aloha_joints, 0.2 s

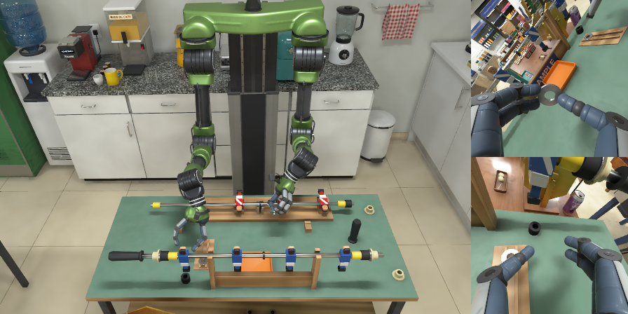R joints 3 8 102 21 -73 68, 669 -258 943, 70 -35 -63, -10 -91 40, 47, tips 0 -33 146, 12 31 146, -12 31 147. L joints -5 -3 119 36 -92 16, 564 68 992, 82 -39 -42, -57 -48 -67, 23, tips 0 20 129, 12 -20 131, -12 -20 131. Torso joints 654. Base. Camera 1513 -24 2022, -78 -4 -62, -2 100 -3
[-0.091, -0.059, 2.077, 0.620, -1.609, 0.273, 0.18, 0.000, 0.020, 0.129, 0.012, -0.020, 0.131, -0.012, -0.020, 0.131, 0.053, 0.141, 1.780, 0.373, -1.272, 1.185, 0.37, 0.000, -0.033, 0.146, 0.012, 0.031, 0.146, -0.012, 0.031, 0.147, 0.654, 0.000, 0.000, 0.000]

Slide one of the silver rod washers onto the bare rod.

[0.185, -0.100, 2.087, 0.719, -1.692, -0.272, 0.07, 0.000, 0.015, 0.127, 0.012, -0.017, 0.129, -0.012, -0.017, 0.129, 0.032, 0.270, 1.529, 0.426, -0.988, 1.521, 0.38, 0.000, -0.033, 0.146, 0.012, 0.031, 0.146, -0.012, 0.032, 0.147, 0.654, 0.000, 0.000, 0.000]
